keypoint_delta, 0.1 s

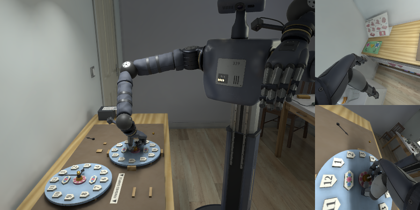R -125 560 1019, -6 100 3, 52 0 85, 14, tips 17 26 106, 17 67 108, 6 43 74, -10 40 66, -21 39 59. L 273 151 513, 0 100 0, 66 0 75, 96, tips 15 12 123, 21 -106 124, 4 -106 125, -12 -107 122, -28 -104 102. Base. Camera 607, -1 30 95, 100 2 0

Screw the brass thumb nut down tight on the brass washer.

R503500505510500493479500494t500504500i500496500m500501499r500501500l500500500 L500500501 B500500500
